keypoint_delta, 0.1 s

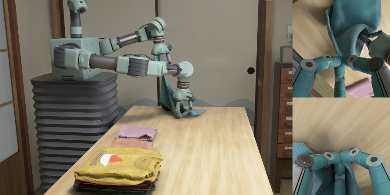R 165 457 1757, -6 99 11, -100 -7 2, 2, tips 0 -8 142, 9 1 142, -9 2 142. L 78 240 1865, 10 99 -4, 98 -10 -19, 2, tips 0 9 145, 5 -6 143, -6 -7 143. Base. Camera 1290, -1 20 98, 100 3 0

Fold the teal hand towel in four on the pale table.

R500502499493499505502499505t500501501i493500498m508499498 L500500500509499498491501502t500482488i483513485m520515484 B500500500
